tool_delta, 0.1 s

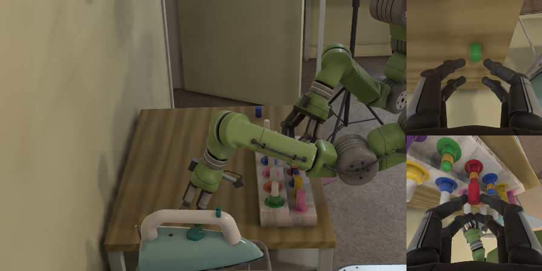R 195 825 1293, -49 78 -39, 63 0 -78, 16, tips 18 -16 147, 18 16 147, -18 6 143, -18 -8 143. L -78 888 1135, -41 91 7, -17 0 -99, 29, tips 19 23 147, 18 -23 147, -18 -23 146, -18 23 146. Base. Camera 946, -3 52 86, 100 5 0

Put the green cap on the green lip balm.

R500501501500500500485t500510496i500486495m500498500r500501499 L502501504500500500499t500500500i500500500m500500501r500500500 B500500500
